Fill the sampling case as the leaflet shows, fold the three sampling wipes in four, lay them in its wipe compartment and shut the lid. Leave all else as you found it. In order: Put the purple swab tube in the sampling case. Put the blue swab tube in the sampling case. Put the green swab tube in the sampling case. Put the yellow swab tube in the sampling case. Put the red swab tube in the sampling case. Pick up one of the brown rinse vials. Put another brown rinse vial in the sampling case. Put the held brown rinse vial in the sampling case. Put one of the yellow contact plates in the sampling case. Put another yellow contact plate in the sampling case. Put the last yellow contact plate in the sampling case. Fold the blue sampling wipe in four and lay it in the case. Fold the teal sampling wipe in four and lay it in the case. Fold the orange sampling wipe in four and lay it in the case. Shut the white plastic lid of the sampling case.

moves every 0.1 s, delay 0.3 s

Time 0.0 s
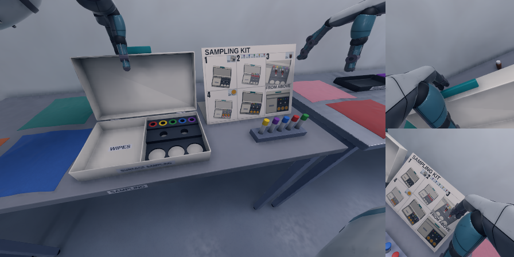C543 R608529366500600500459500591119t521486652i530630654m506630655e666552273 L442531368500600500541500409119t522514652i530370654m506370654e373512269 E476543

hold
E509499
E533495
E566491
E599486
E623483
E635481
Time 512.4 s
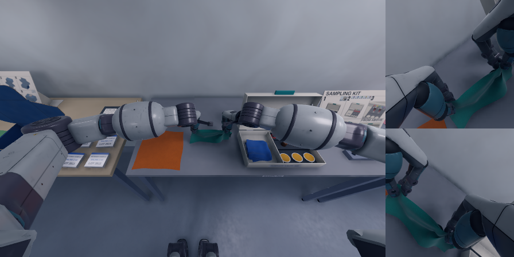C550 R548644365500600500486500599000t519547654i528564655m505561654e650572280 L502644364500600500486500401000t522453654i530436655m506439654e384587313 E500550

R500514480 L500515480
R500514481 L501515481
R500514480 L500516482
R501514481 L501515482
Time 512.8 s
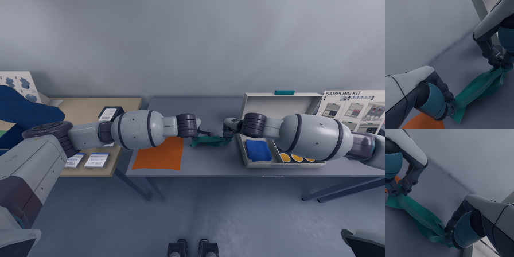C550 R548649356500600500486500599000t519547654i528564655m505561654e653574275 L502649355500600500486500401000t522453654i530436655m506439654e383591310 E500550

R501513483 L501513484e500507495
R500511486 L501511487e500505497
R500508490 L500508491e500504497
R500506494 L500506494e500504498
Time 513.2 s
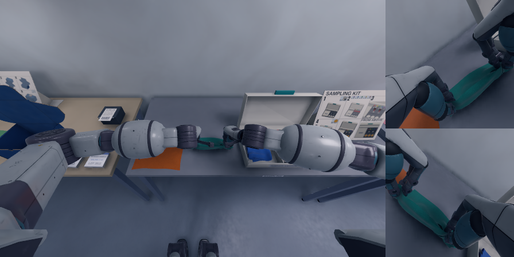C550 R548655348500600500486500599000t519547654i528564655m505561654e654576271 L503655347500600500486500401000t522453654i530436655m506439654e383596308 E500550

L500502497e500501499
R500501499
L500500500
hold
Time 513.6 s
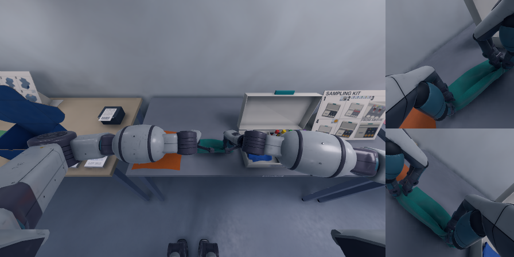C550 R548657345500600500486500599000t519547654i528564655m505561654e654577270 L503657344500600500486500401000t522453654i530436655m506439654e383597307 E500550

hold
hold
hold
L500499500
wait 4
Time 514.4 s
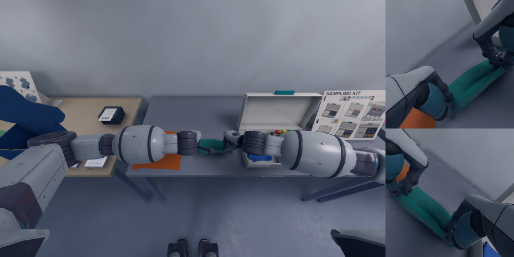C550 R548657345500600500486500599000t519547654i528564655m505561654e654577270 L503657344500600500486500401000t522453654i530436655m506439654e383597307 E500550

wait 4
R500501498 L500500499
R500501497t505524490i501485493m501497497 L500501497t502476490i499516493m500502497
R500502495t503504497i502505500m501511500 L500502496t501496497i500495500m500489500
R500502494t502487500i501518501m501520501 L500502495t500513500i499482500m500478502
R500502494t501482500i500520500m501517500 L500502493t500518500i499479499m500482500
R500502493t500480501i500519499m500517501 L500502492t500520501i499481499m500484501
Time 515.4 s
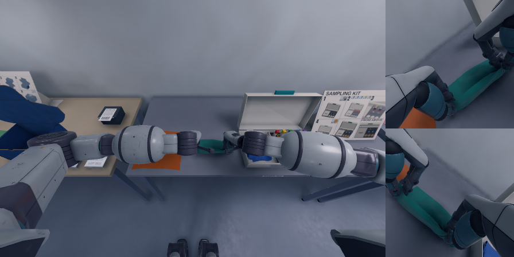C550 R548657344500600500486500599000t520548653i529565655m505562654e655577269 L503658343500600500486500401000t522452653i531436655m506438653e383597306 E500550

R500502491t500491500i500508499m500508500 L500502491t499509500i500492499m500493500
R500501490t500498500i500502500 L500501490
R500501489 L500501489i500501500
R500501489 L500501489t500499500e500501499
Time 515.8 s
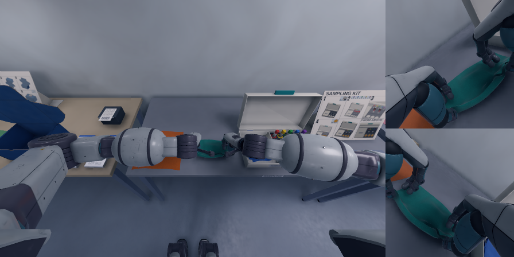C550 R548658341500600500486500599033t521531653i530585655m506583654e655578268 L503658340500600500486500401033t522469653i530415654m506417654e382599305 E500550

R500501489 L500501489e501501500
R500500489e503496497 L501500489e501502499
R500500489 L500501488e501503498
R501499489 L500500489
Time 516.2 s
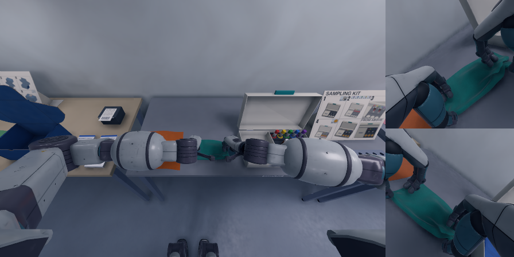C550 R548659336500600500486500599035t521530653i530586655m506585654e656578265 L503659336500600500486500401034t521470653i530415654m506415655e382600305 E500550

R500501488 L500500489
R500499490 L501499490
R500497492 L500498491
R500496493 L500496493
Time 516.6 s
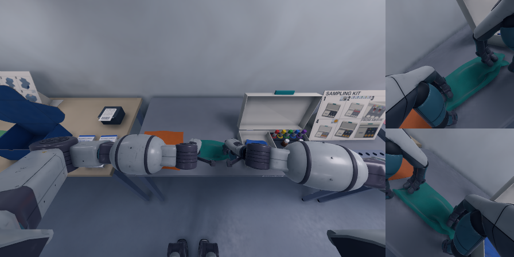C550 R548659331500600500486500599035t521531653i530586655m506585654e657577263 L503659330500600500486500401034t521469653i530415654m506415655e382601303 E500550

R500493494 L500492495
R500490496 L500490496
R500488498 L500489498
R500489499 L500490500e501494505
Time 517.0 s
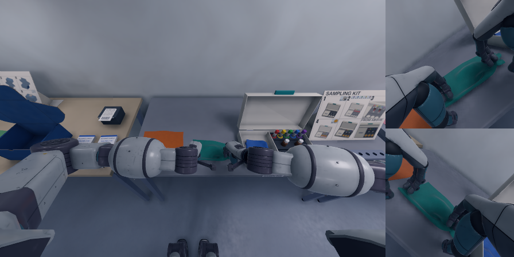C550 R548657327500600500486500599035t521531653i530586655m506585654e658576262 L503657327500600500486500401034t521469653i530415654m506415655e382602303 E500550

R500494500 L501493500
hold
L500500500
hold
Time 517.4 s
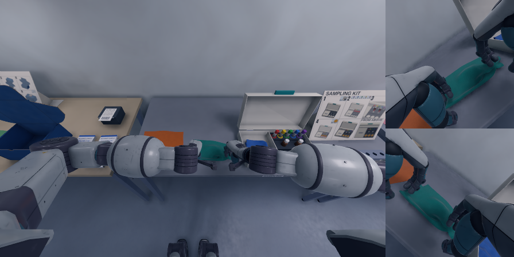C550 R548653326500600500486500599035t521531653i530586655m506585654e659574262 L503653326500600500486500401034t521469653i530415654m506415655e383600305 E500550

Rt500499500i500501499m500501500 Lt500502500i500498500m500498500
R500499500500499500500t500495500i500505499m500505500 L500499502500501500500t500506500i500494500m500494500
R500499501500497500500t500494500i500506500m500506500 L500499505500504500500
R499499501500494500500 L501498509500508500500
R498498501500490500500 L501497513500512500500
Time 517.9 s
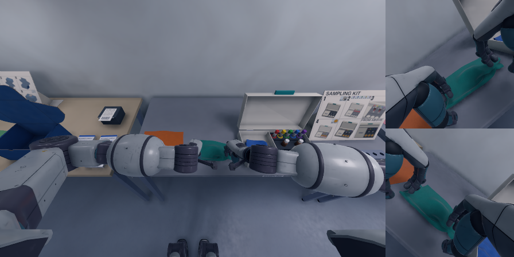C550 R548653326500600500485500599037t521530653i530587654m506587654e659574261 L503653327500600500485500401038t521471653i530413654m506413655e382600305 E500550

R498497501500487501500 L500496517500515500500
R498497502500485501500 L500495520500517500500e485476503
R498497502500484500500 L501495520500518499500e486475503
R497496502500484500500 L501494521500519499500
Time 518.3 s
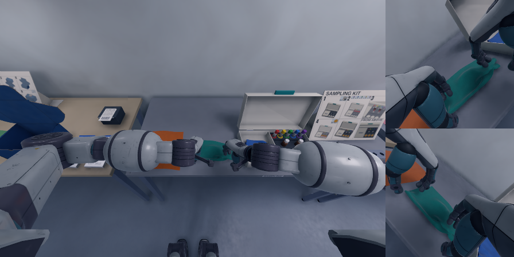C550 R547652327500600500471500596046t521525653i530591655m506591654e660571260 L503651332499600500469500405045t521475653i530409654m506409655e379594305 E500550

R497496502499484501500 L502495520500519499500
R498496502499484501500 L502495520500518499500
R497497502499483501500 L505497518500518499500
R496498502500483500500e500490506 L508498516500518499500
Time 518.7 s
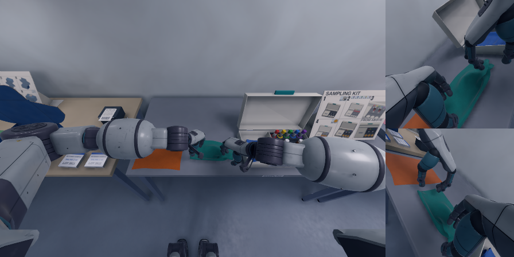C550 R546650328500600500449500586046t521525653i530591655m506591654e662567259 L504649341499600500444500417045t521475653i530409654m506409655e374584307 E500550

R495497503500484500500 L510499514500518500500
R494497504500484501500 L512499513499518500500e508481514
R493499504499484501500 L515501511499518499500e511482516
R492499504499484500500 L516501511500518499500
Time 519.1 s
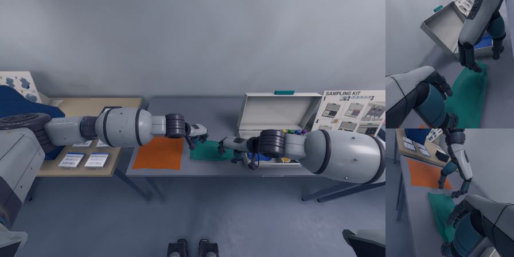C550 R544649329501600500429500570046t521525653i530591655m506591654e662563262 L507648348499600501423500436045t521475653i530409654m506409655e375577311 E500550

R489499505500483500500 L517502510500518500500
R486499506500483501500 L517500510500518500500
R484501507499484500500 L517501509499518499500
R482503507500484500500 L517502510499518499500
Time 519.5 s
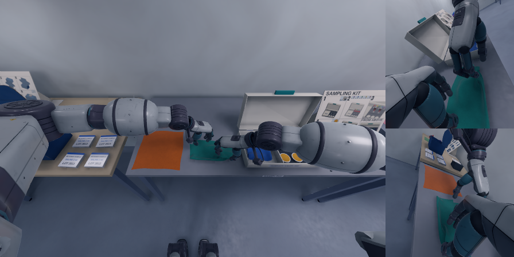C550 R540648331500600500414500550046t521525653i530591655m506591654e660562267 L514649352499600501409500459045t521475653i530409654m506409655e381570318 E500550

R480503507500484500500 L516502511500518500500
R481503507500484500500e484501527 L516502509500517500500e523495513
R484502507500486500500 L516501508500516500500e522499511
R488501506499489500500 L513500507500514500500e519504508
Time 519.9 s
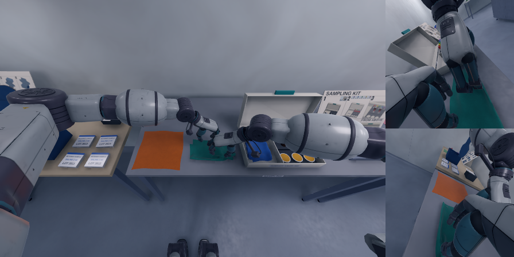C550 R533649334500600500404500527046t521525653i530591655m506591654e654563278 L521649356500600501401500486045t521475653i530409654m506409655e390565325 E500550

R492502502499493500500 L509502504499509500500e513506505
R494500502500496500500 L506500503500505500500e508503503
L502499501500503500500e503501501
hold
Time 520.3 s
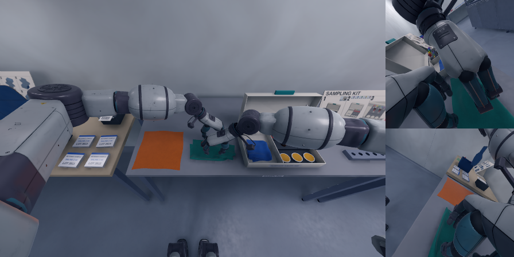C550 R527650336500600500401500511046t521525653i530591655m506591654e649564286 L527650359500600500400500506045t521475653i530409654m506409655e398566328 E500550

hold
hold
R500501500t500499500i500501500m500501500 L501501500t500501500i500499500m500499500
R500503499 L501503499
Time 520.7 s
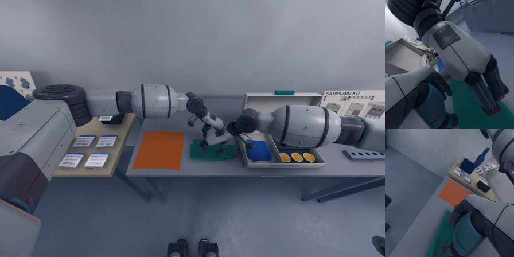C550 R526650336500600500400500509046t521525653i530591655m506591654e648564288 L528650359500600500400500509045t521475653i530409654m506409655e399567329 E500550

R500505498 L502506497
R500507498 L503508496
R500510497 L503510495
R500512497 L503511494
R500513498 L503512495501500499500
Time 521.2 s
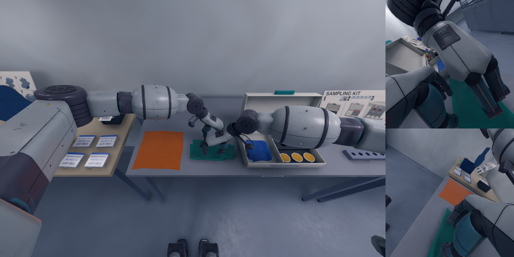C550 R526651336500600500400500509048t521524653i530592655m506592654e648565287 L528652358500600500400500508047t521476653i530408654m506408655e400568329 E500550

R500512499501500501500 L503512497
R500510499 L502512498
R500508499 L501510498e503503501
R499506500 L500507499e502500501
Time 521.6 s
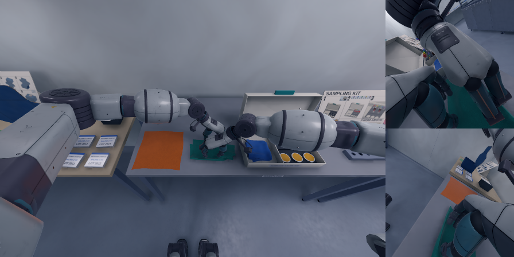C550 R526657335500600500400500509048t521524653i530592655m506592654e648567287 L530657356501600501400500508047t521476653i530408654m506408655e401571328 E500550

R499504500 L500504500
hold
L500501500
hold
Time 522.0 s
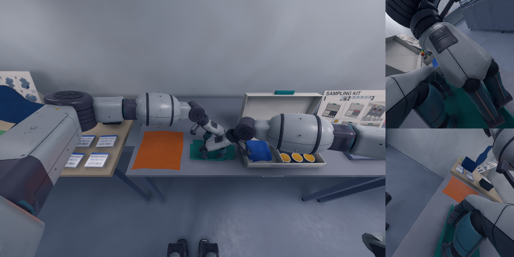C550 R526660335499600500400499509048t521524653i530592655m506592654e647569287 L530660356500600501400500508047t521476653i530408654m506408655e401572328 E500550

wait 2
R500501500 L500501500
R500502500 L500502500
R500503500 L500503500
L500502500
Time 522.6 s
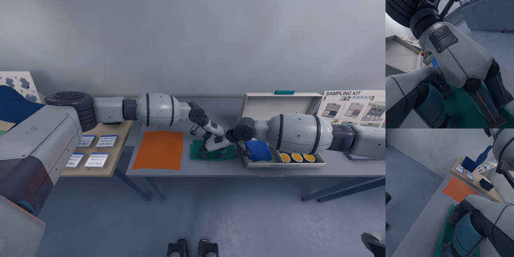C550 R526660335499600500400499509048t521524653i530592655m506592654e647569287 L530661356501600501400501508047t521476653i530408654m506408655e402572328 E500550

R500502500 L500502500
R500503500 L500502500
R500503500 L500503500
R500502500 L500503501
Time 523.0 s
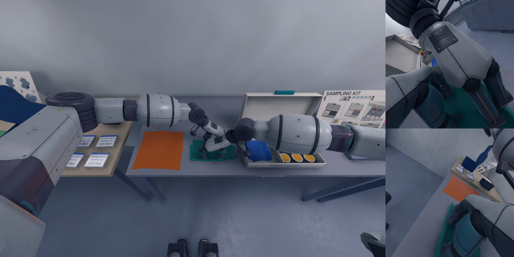C550 R526661335499600500400499509048t521524653i530592655m506592654e647569287 L530662356501600501400501508047t521476653i530408654m506408655e402573328 E500550

R500502500
R501503500 L500503500t500501500
R501504500
hold
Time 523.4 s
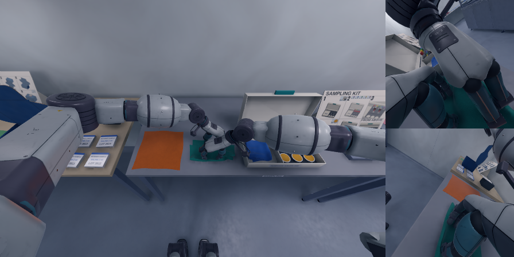C550 R526662335499600501400499509048t521524653i530592655m506592654e647570287 L530663356501600501400500508047t521476653i530408654m506408655e402573328 E500550

R500503500
hold
Lt500501501m500499500
R501502500
Rt501500501
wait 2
L499502500500500500500
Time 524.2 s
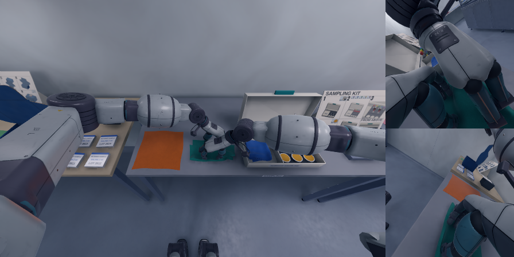C550 R526662335499600501400499509048t521524653i530592655m506592654e647570287 L530663356500600501400500508047t521476654i530408654m506407654e402573329 E500550

Rt501502500i500499500 Lt500499500m500501500
Rt501505500i500495500m500496500 L500502500500500500500t500496500i500503500m500505500
Rt500506500 Lt500495500i500504500
Ri500495500m500496501 Lm500505500
Rt500506500i500495500m500496501 Lt500494499i500504500m500505500
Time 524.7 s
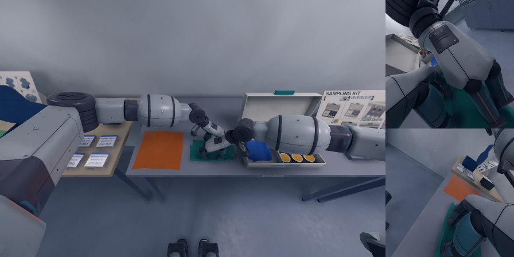C550 R526662335500600501400500509047t521525654i530592655m506592654e647570287 L530663356499600501400499508047t521475654i530408654m506408654e402573329 E500550

Rt500505500i500495500m500495500 Li500504500m500505500
Rt501506500i500495500m500494500 L501503500t500494499m500505500
Rt501506500i500494500m500494500 Lt500497500i500504500m500505500
Rt501506500i500494500m500495500 Lt500497500i500504500m500505500
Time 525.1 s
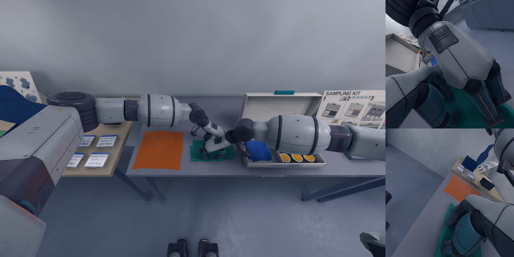C550 R526662335500600501400500509036t521530654i530585655m506587655e647570287 L530663356499600501400499508037t521471653i530413654m506414654e402573329 E500550

Rt500506500i500494500m500494500 Lm500505500
Rt500506500i500494500m500494500 Lt500497500i500504500m500505500
Rt500506500i500494500m500494500 Lt500497500i500504500m500505500
Rt500506500i500494500m500494500 Lt500496500i500504500m500505500
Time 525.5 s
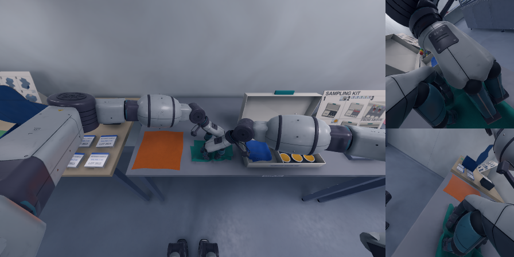C550 R526662335500600501400500509023t521536654i530579655m506580655e647570287 L531663356500600501400500508028t521466653i530416654m506420654e402573329 E500550

Rt500507500i500494500m500494500 Lt500496500i500504500m500505500
Rt500507499i500493499m500494499 Lt500496500i500504500m500505500
Rt501507499i500493499m500494499 Lt500496500i500504500m500505500
R500502501t501508499i500493499m500494499 Lt500496500i500505500m500505500
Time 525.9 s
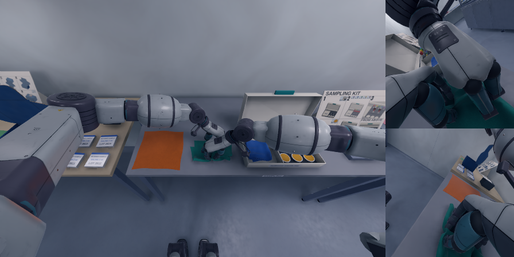C550 R526662335500600501400500509010t521542654i530572655m506573655e647570287 L530663356500600501400500508020t521464653i530420654m506426655e402573329 E500550

Rt501503499i500498499m500495500 Lt500495500i500505500m500505500
R500503501m500496500 Lt500495500i500505500m500505500
Ri500499499m500495500 Lt500495500i500505500m500506500
Rt502513497i500492498m500499499 L500502500t500494500i500505500m500505500
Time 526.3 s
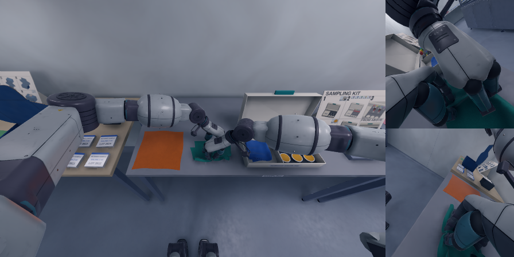C550 R526662335499600500400499509002t520544654i530568656m506566654e647570287 L530663356500600501400500508012t521461653i530424655m506432655e402573329 E500550

Rt503524492i499485495m500496497 Lt500494500i500505500
Rt504533487i499479491m500494495 L500503501t500493500i500506500
Lt500493499i500507499
L500503500t500492499i500507499
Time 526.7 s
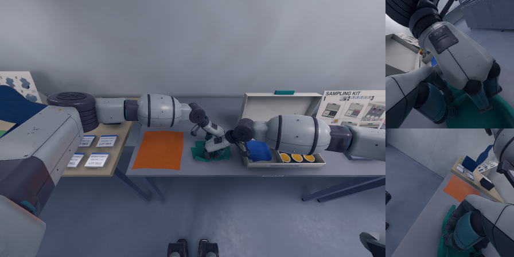C550 R526662335499600501400499509000t521546654i530567655m506563654e647570287 L530662356499600501400499508001t521456654i530430655m506439655e402573329 E500550

Lt499491499i500506499
Lt500492498i500504499m500502499
R501503500 L501503500t501481493i499511495m501506496
Lt503470488i498519492m501510495
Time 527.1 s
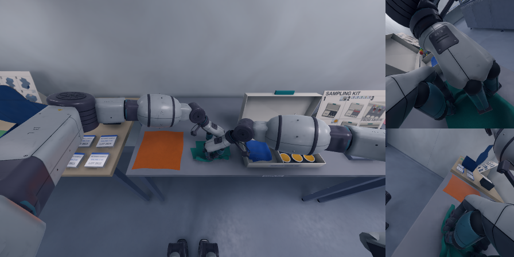C550 R526662335499600501400499509000t521549653i533565654m505564654e647570287 L530662356499600501400499508000t522453655i530435655m506439655e402573329 E500550

L501502500t503466485i498522490m501511494
L500502500
Ri495482492
Lm502509495
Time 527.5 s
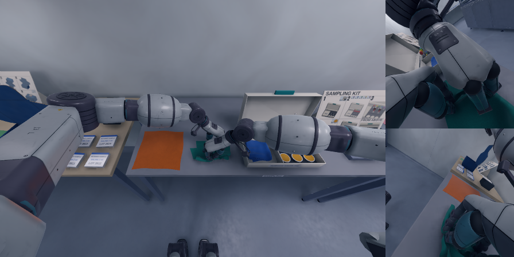C550 R526662335499600501400499509000t521549653i533565654m505564654e647570287 L530662356499600501400499509000t521452654i528435655m506440654e403573329 E500550

L500503500
Lt503467486
hold
hold
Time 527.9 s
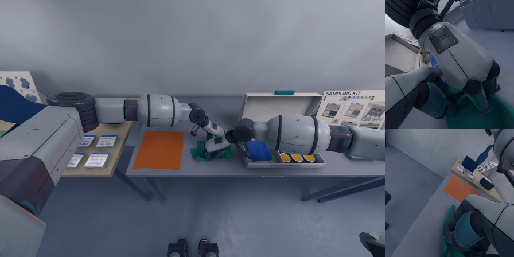C550 R526662335499600500400499509000t518549653i527566654m505564654e647570287 L530662356499600501400499508000t522451654i532436655m505441654e402573329 E500550

R500500501 L500500501
hold
hold
L500501500
hold
